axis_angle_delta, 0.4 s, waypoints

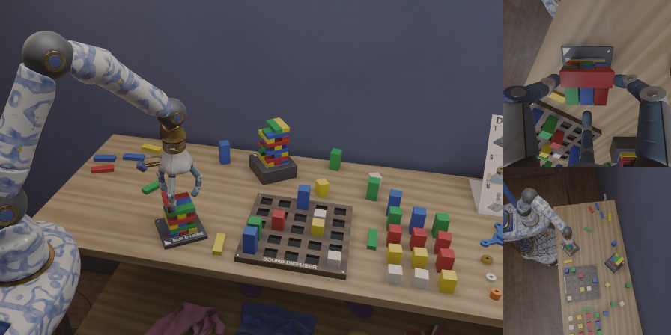R 381 -278 117, -1 1 -100, 100 10 -1, 82, tips 0 -51 147, 43 26 147, -38 22 146. Base. Camera -642 -711 915, 82 18 -54, 22 -98 0

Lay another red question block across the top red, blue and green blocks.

position: 0.0 0.0 -0.4; gripper: 8.8; thumb: 0.0 -0.4 0.0; index: 0.4 0.1 0.0; middle: -0.3 0.2 0.0
base: 0.0 0.0 0.0
